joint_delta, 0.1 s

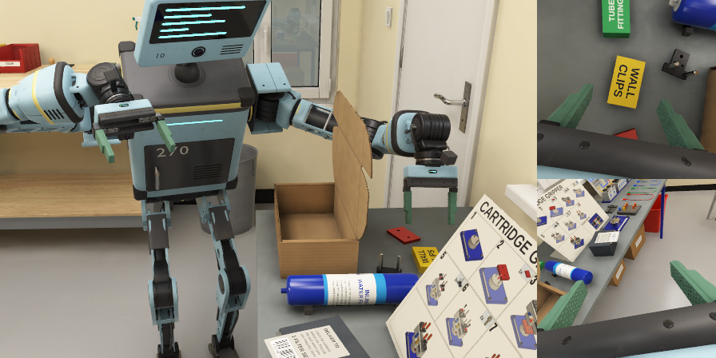R joints 142 50 -82 122 -124 69 64, 594 -160 302, 85 23 -46, 26 -96 0, 110. L joints 98 51 -36 72 -113 89 -11, 666 458 97, 40 -15 -91, -34 -94 1, 85. Torso joints 280. Base. Camera 1586 -201 616, -89 27 -36, 29 96 0

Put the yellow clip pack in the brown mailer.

L475482490477487457490500 B500500500
